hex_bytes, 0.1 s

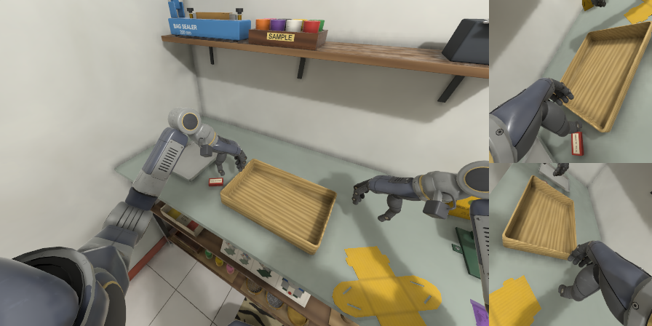R 356 436 299, 0 100 0, -56 1 83, 55, tips 15 12 124, 21 82 125, 4 82 125, -12 82 122, -28 84 109. L -46 434 455, 0 100 0, -92 0 -39, 48, tips 15 -15 125, 21 -78 125, 4 -78 125, -12 -79 122, -28 -81 110. Base. Camera 1371, 0 66 75, 100 0 0

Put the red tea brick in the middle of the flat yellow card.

7FB8047FE8008008006DB8008008008008008008008008008008008008008008007E281380D7FD7FD8236ED7FE8428008017BD7F98007C18008007B78007FF7B87F9800800800
